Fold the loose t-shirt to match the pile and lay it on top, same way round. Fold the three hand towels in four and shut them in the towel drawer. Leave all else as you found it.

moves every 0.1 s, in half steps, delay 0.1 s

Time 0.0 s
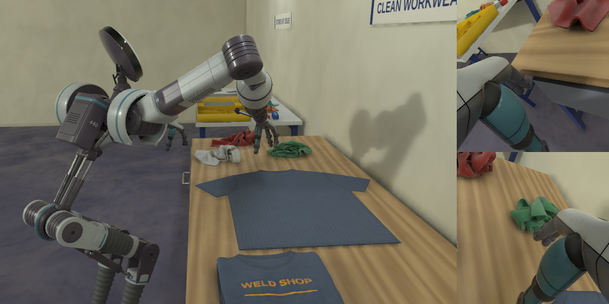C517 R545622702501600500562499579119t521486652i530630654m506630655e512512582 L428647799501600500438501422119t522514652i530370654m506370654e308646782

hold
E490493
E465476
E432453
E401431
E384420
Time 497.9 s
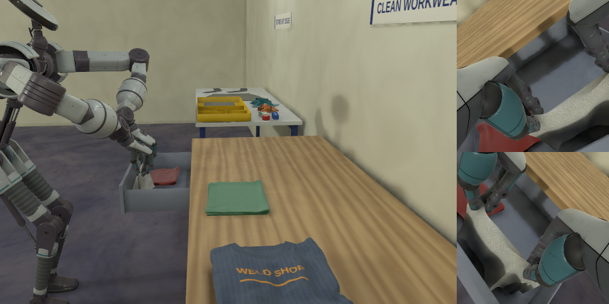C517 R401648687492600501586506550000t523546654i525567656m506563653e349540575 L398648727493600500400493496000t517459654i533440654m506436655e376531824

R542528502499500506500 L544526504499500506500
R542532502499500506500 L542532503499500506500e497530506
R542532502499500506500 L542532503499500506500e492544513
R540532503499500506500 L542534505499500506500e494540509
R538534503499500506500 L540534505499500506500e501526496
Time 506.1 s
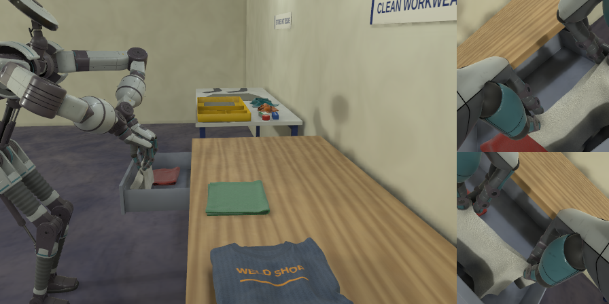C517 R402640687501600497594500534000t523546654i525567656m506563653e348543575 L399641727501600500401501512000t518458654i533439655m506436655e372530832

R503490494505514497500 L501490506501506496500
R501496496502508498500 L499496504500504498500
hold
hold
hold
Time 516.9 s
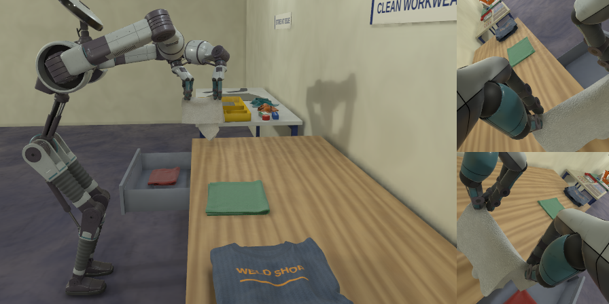C517 R446576794502600497551497414000t521546654i525567656m506564654e426485714 L487576795500600497498503600000t522458654i533439655m507438655e400518888

hold
hold
L500496500
hold
hold
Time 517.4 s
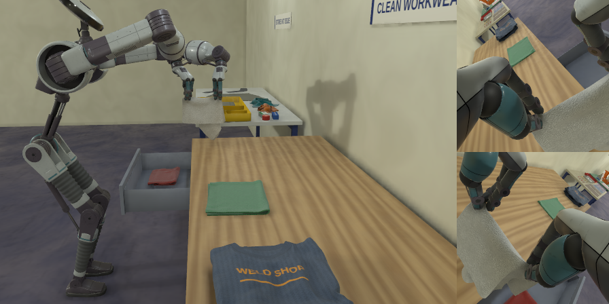C517 R447576795502600497551497414000t521546654i525567656m506564654e426485714 L487576795500600496498504600000t522458654i533439655m507438655e401518888

R500500500 L500500500
hold
R500500500
hold
hold
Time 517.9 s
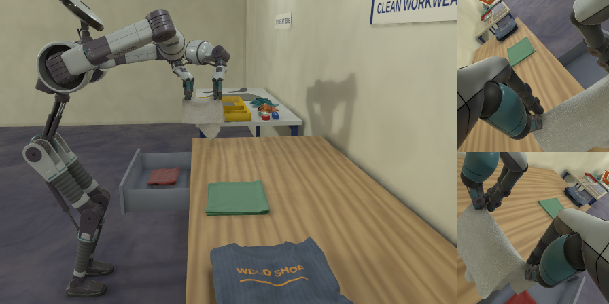C517 R447576795502600497551497414000t521546654i525567656m506564654e426485714 L487576795500600496498504600000t522458654i533439655m507438655e400518888

L502500500
hold
hold
hold
hold
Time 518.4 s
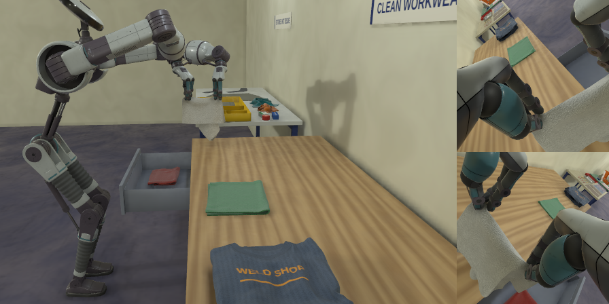C517 R447576795502600497551497414000t521546654i525567656m506564654e426485714 L487576795500600497498503600000t522458654i533439655m507438655e400518888

hold
hold
hold
hold
hold
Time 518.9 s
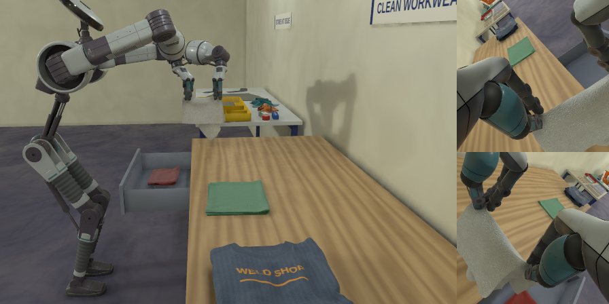C517 R447576795502600497551497414000t521546654i525567656m506564654e426485714 L487576795500600497498503600000t522458654i533439655m507438655e400518888

hold
hold
hold
hold
hold
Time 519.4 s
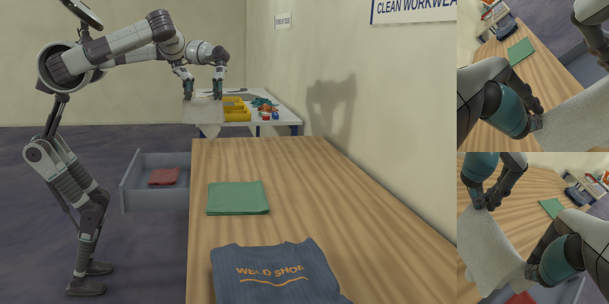C517 R447576795502600497551497414000t521546654i525567656m506564654e426485714 L487576795500600497498503600000t522458654i533439655m507438655e400518888

R498508500 L500508500
R498518498 L500516500
R498526498 L500526500
R500530498 L502530498
R502536498 L505536497
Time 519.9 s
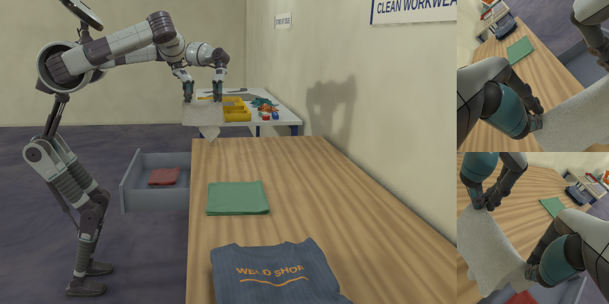C517 R447579794502600497551497414000t521546654i525567656m506564654e427487714 L487580795500600497498503600000t522458654i533439655m507438655e401520888

R505540495 L507538495e507516493
R514542490 L516540491e513514484
R523542484 L527540485e521518473
R536536480 L538536478e529520462
R541534475 L543534477e532518457
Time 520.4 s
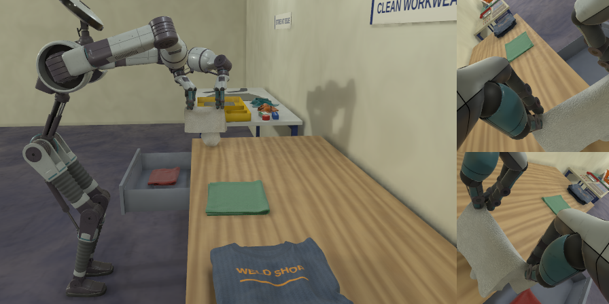C517 R451589792501600497551496414000t521546654i525567656m506564654e429492714 L491589793500600496498504600000t522458654i533439655m507438655e403524885

R545532475 L545530475
R545530475 L545528475
R543532475e507514485 L545532475
R543532473 L543530475
R536532468502500498500 L538530468
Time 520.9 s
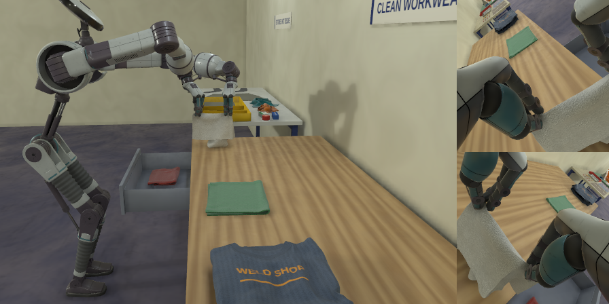C517 R462598786501600497551497414000t521546654i525567656m506564654e431497710 L503598786500600496498504600000t522458654i533439655m507438655e411530873

R529528461 L532526459502500498500e526508446
R517528450504500499500 L519528451506500499500e524504447
R510524445506500499500 L509524447506500499500e521500453
R502526443506500501500 L504526446506500499500
R502524443506500501500 L504522444
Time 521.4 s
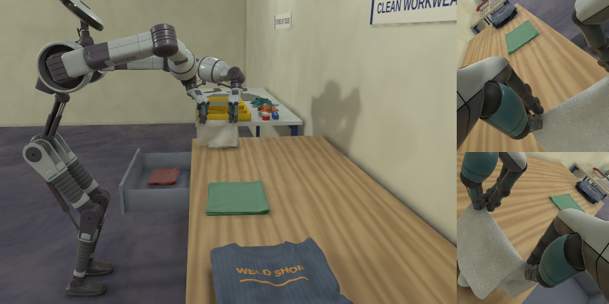C517 R468605774502600500551499414000t521546654i525567656m506564654e431501701 L508605775499600499498501600000t522458654i533439655m507438655e418534860

R502526443506500501500 L504522446506500499500
R504526444506500499500 L504526446506500499500
R502526443506500499500e492506444 L504524444506502499500e517502448
R502528443506500501500e491506446 L504526446506502499500e515502448
R502528445506500501500 L504526446506500499500e513504448
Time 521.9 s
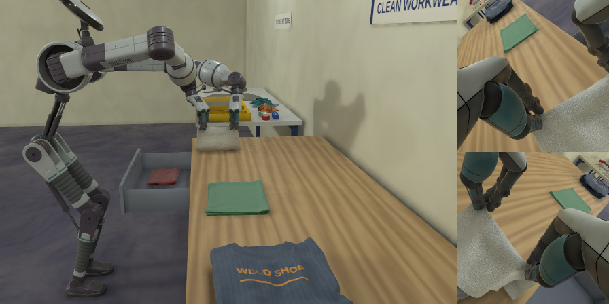C517 R469611760502600505551503414000t521546654i525567656m506564654e430503685 L509612761499600505498495600000t522458654i533439655m507438655e422535848

R500530445506500501500 L503530448506500499500e511510449
R499532447506500501500 L501530447506500499500e511512449
R499534447506500499500e488536433 L501532447506500499500e509512447
R499532447508500499500e485550424 L503530448506500499500e508510445
R500532445508500501500e482546428 L503530448506500499500e506512442
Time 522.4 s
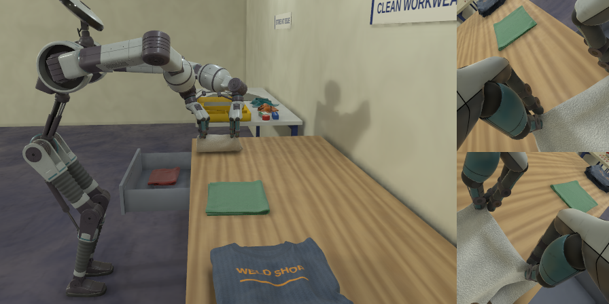C517 R469619747502599510551508414000t521546654i525567656m506564654e427508671 L510619748499599510498490599000t522458654i533439655m507438655e425538834

R499534447506500501500e480530440 L501532447506500499500e507514440
R499534451506500499500 L501532451506502499500
R498538455508500499500e478540441 L499536457508502499500
R500538455508500499500e473552434 L501536460508500499500
R499536459508500501500e475546445 L503532460508500499500
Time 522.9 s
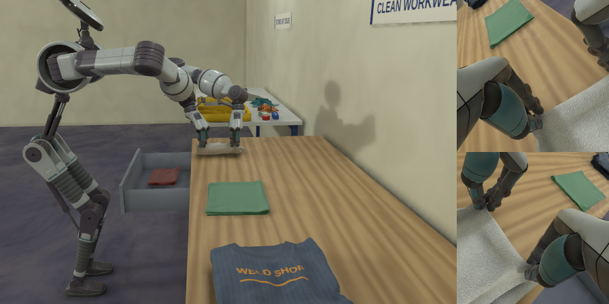C517 R469628735502599516551513415000t521546654i525567656m506564654e422517655 L510628736499599516499484599000t522458654i533439655m507438655e427542818

R500530464508500499500e479528460 L502528464506500499500
R499528469506500499500 L499528471506500499500e496532457
R498524475506500501500 L500522478504500499500e494536466
R498520479504500501500 L502518480504500499500e494530466
R499516484 L503514484e495518471
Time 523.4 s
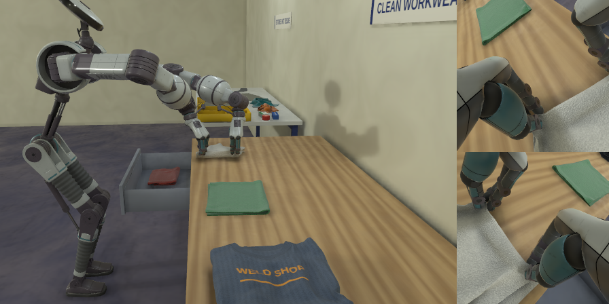C517 R469635727501598522551518416000t521546654i525567656m506564654e417525645 L510635728499598521498479598000t522458654i533439655m507438654e426549805

R500510490502498500500 L500508490e499508484
R499504496 Le499502492
L500500500
hold
Ri504478491 Li496517492
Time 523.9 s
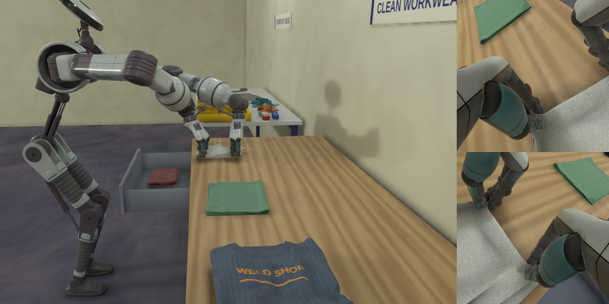C517 R470636725501597523552519417000t521546654i525567656m506564654e416526643 L510636726500598522498478598000t522458654i533439655m507438654e425551801

Rt503519493i504486495m500501499 Lt501481493i497508496m499500498
Rt500499498i503506499m500513500 Lt500499498i499487502m499485501
Rt498485499i499517500m500515500 Lt501512499i502479500m499479500
Rt498481500i500518500m500520501 Lt500515500i500480500m500483500
Rt499483500i500516499m500513501 Lt500515501i500483499m500486499
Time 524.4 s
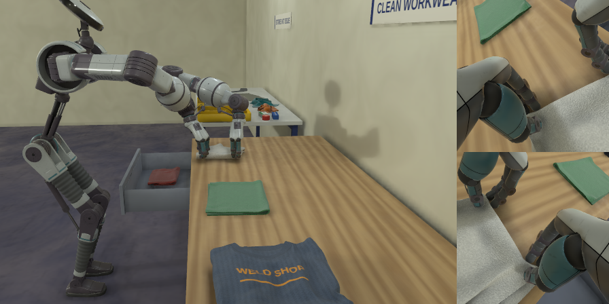C517 R469637725501597523552519417018t522539653i530577656m506578654e416526643 L510636726500598522498478598020t521463652i530423656m506421655e425551802

Rt500493500i500507499 Lt500506501i500493499m500493500
Rt500499500i500502499m500501500 Lt500501500m500497500
Rt500501500 Lt500499500i500501500
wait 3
R500492500496502499500 L500492500496500501500
R500484500492500501500 L500480502492500501500e502504525
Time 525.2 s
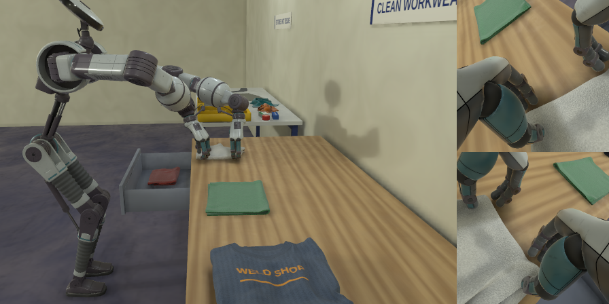C517 R469637725501597523552519417039t521528653i530587655m506587655e416526643 L510636726500598522498478598039t521472653i530413655m506413654e425551802

R501474504489500502500 L501468504488500500500e501506543
R501470504487500504500 L501462508484500499500
R503464505483500503500 L499454518480498498500
R505460505479498504500 L499446530480496500500
R507462505481492503500 L495452550484492499500
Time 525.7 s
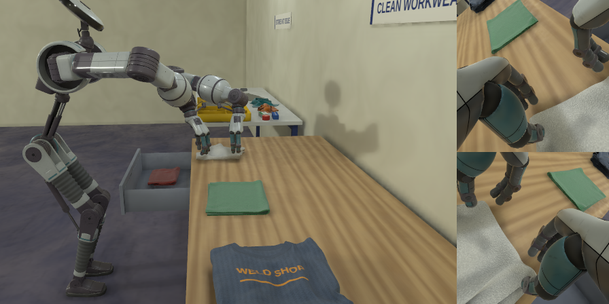C517 R469630725500599514551512415038t521528653i530587655m506587655e418522647 L510628727500599511498489599038t521471653i530413655m506413654e425551813

R508466503486488500500e508468522 L493462562488490500500
R510470500490484498500 L493468572492488501500
R512468502492480497500 L491466572494488501500e486482591
R514474502493478495500 L491468572494488501500e482480588
R517476505495478495500 L491468572494488501500e479484584
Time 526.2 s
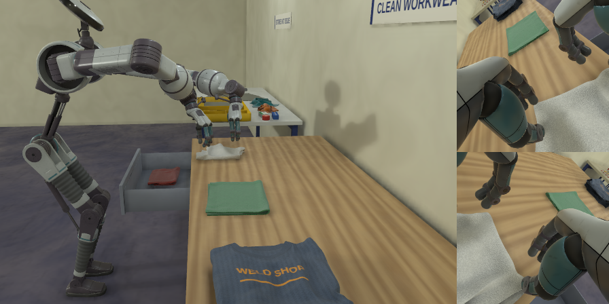C517 R472621726499600502561502420038t521528653i530587655m506587655e420514651 L508618742501600501489499599038t521471653i530413655m506413654e423548838

R521482510494478497500 L493472572494488501500e478488579
R526484513496478497500 L493474574496488501500e474488577
R529490517498478498500 L491486576498484502500e473488574
R535496522500478498500 L493492576498482500500e469488574
R536502527500476498500 L490496577500480500500e469488570
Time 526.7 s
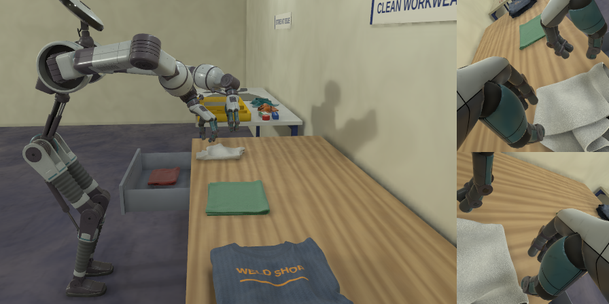C517 R478616728502600498575497434038t521528653i530587655m506587655e420510652 L506611761501600497477503597038t521471653i530413655m506413654e417544859

R539504529500476498500 L490496577500480500500e468488567
R541504532502478500500 L490496577500482502500e466486563
R541504532502478500500 L492496578500482500500e465488561
R541504532500476498500 L492496578500480500500e463488560
R541504532500476498500 L491498576500480500500e464488556
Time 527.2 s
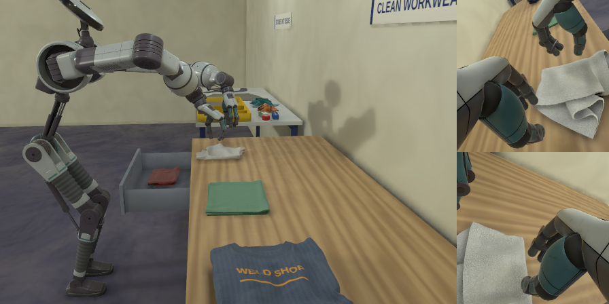C517 R488617736502600498587497451038t521528653i530587655m506587655e422511656 L504610781502600497461504592038t521471653i530413655m506413654e409541877

R539504531502478500500 L489496573500482502500e465488551
R538502529502480500500 L491496572500484500500e465488547
R534502524502482498500 L493496564500484500500e468488541
R529504521502484498500 L493498554500486500500
R522502516502486498500 L495498542500490500500
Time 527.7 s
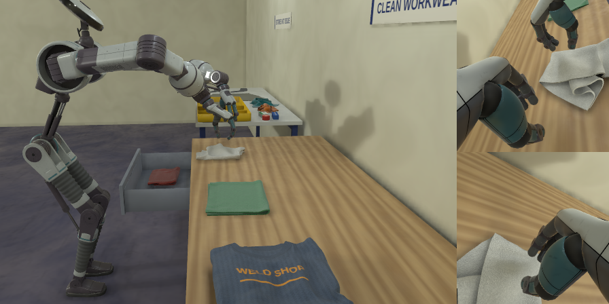C517 R498618743503600498595497469038t521528653i530587655m506587655e424512661 L502609799502600497446504584038t521471653i530413655m506413654e399538890

R518502513500490498500 L496498532500492500500
L497500516
hold
hold
hold
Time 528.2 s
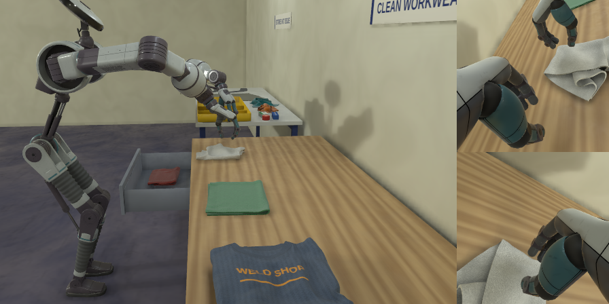C517 R502619746504600499597496476038t521528653i530587655m506587655e425513662 L501608806503600497441504581038t521471653i530413655m506413654e395538894

R494496489t500498500i500502500m500502500 L494504489502504500500t500499500i500502500m500501500
R485494479 L486508477502508500500t500498500m501500500
R476490465 L474512463500512500500t501491499i500507499m500503500
R467490456500502500500e477486457 L468514454500516500500t500498500i500501500m500502500e508506491
R463488447500504500500e473482448 L463518447500520500500t500494499i500504499m500502500e510508488
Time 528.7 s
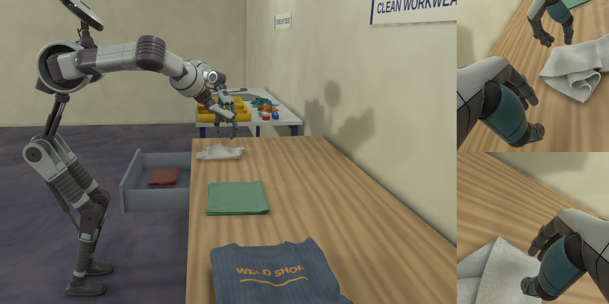C517 R498617741504600499597496475042t521527653i530589655m506589655e422511655 L497610801502600497447504584030t522467653i530418654m506414654e396539893

R459486444e467502435 L462520440500522500500t499503500i500498500e513512484
R458488442500504502500e461522424 L458524438500522502500i500498500e513518482
R458486440e458514430 L458522438500522502500e513516482
R460484440e458498438 L458520438500522502500e514516480
R457486444500504502500e457492444 L458522438498522500500e516516478
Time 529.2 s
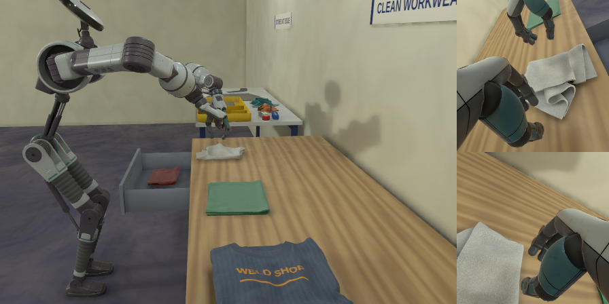C517 R489614728504600499596496473042t521527653i530589655m506589655e414513641 L488615787502600497462503592033t521468653i530416654m506415654e399541890

R450490452500506502500e460496448 L460520440498522500500
R442492461500508500500e465496457 L462522440500522500500
R437496477500512500500e475498469 L464526437500520502500
R431502490500514502500e488502488 L469528436500518502500
R429508502500516502500e497504495 L475532435500518500500
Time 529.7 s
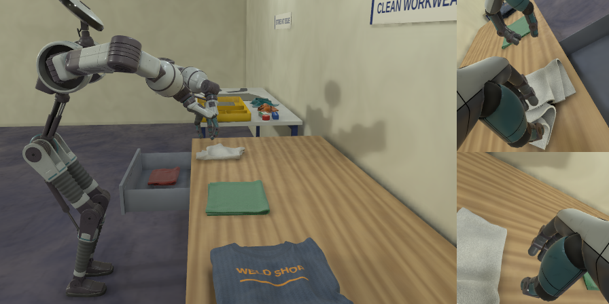C517 R475611717504600500594496467042t521527653i530589655m506589655e404512629 L478621771501600497480503598033t521469653i530416654m506415654e404546883

R430506506500516502500e502500502 L483528434500516500500
R430512506498514502500 L478538439500514502500
R440506506498514502500 L483526444500514500500
R452504506500512502500 L488518455500512498500
R465504504500508502500 L489516468500508500500
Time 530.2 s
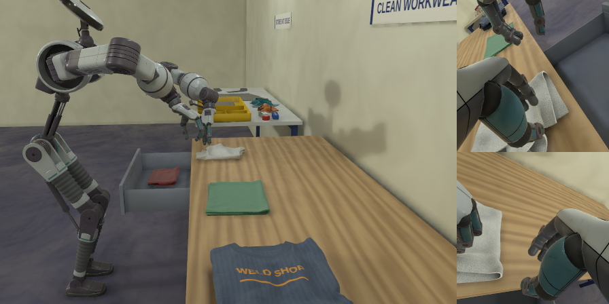C517 R457613717504600499589496455042t521527653i530589655m506589655e404514628 L472629755500600497495503600033t521469653i530416654m506415654e410551872

R481502503 L495508483
hold
L500500500
R500500500
L500502500498500500500
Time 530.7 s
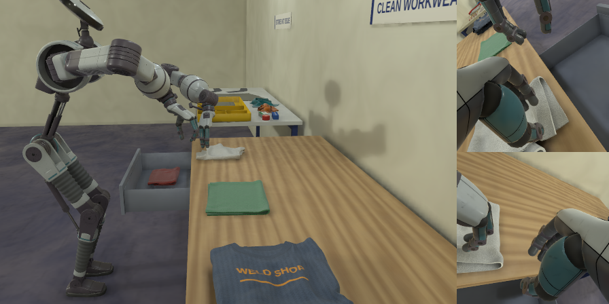C517 R452613718503600499587496452042t521527653i530589655m506589655e404515629 L471631751500600497498503600033t521469653i530416654m506415654e411553868

L500512500
L500524500498500500500
L498534498496500499500
L498536498
L498534500498500500500e498518498
